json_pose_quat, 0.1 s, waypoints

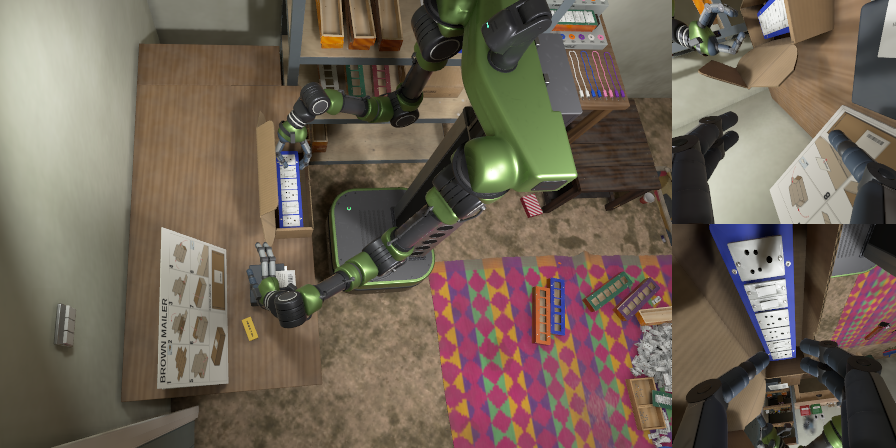R 453 -49 942, -3 54 -84, -100 2 5, 33, tips 0 -25 145, 12 26 146, -12 25 146. L 583 280 989, 27 -89 -36, 34 44 -83, 99, tips 0 59 145, 12 -58 147, -12 -58 147. Base. Camera 562 626 2367, -15 -31 -94, -99 9 13
{"right": {"position": [0.453, -0.049, 0.942], "rotation": [0.183, -0.668, 0.689, 0.215], "gripper": 0.033, "thumb": [0.000, -0.025, 0.145], "index": [0.012, 0.026, 0.146], "middle": [-0.012, 0.025, 0.146]}, "left": {"position": [0.583, 0.280, 0.989], "rotation": [0.212, 0.072, 0.821, -0.525], "gripper": 0.099, "thumb": [0.000, 0.059, 0.145], "index": [0.012, -0.058, 0.147], "middle": [-0.012, -0.058, 0.147]}, "base": [0.000, 0.000, 0.000]}

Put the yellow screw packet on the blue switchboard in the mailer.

{"right": {"position": [0.454, -0.062, 0.947], "rotation": [0.183, -0.669, 0.688, 0.214], "gripper": 0.031, "thumb": [0.000, -0.026, 0.145], "index": [0.012, 0.025, 0.147], "middle": [-0.012, 0.025, 0.147]}, "left": {"position": [0.595, 0.292, 0.985], "rotation": [0.211, -0.050, 0.814, -0.539], "gripper": 0.100}}
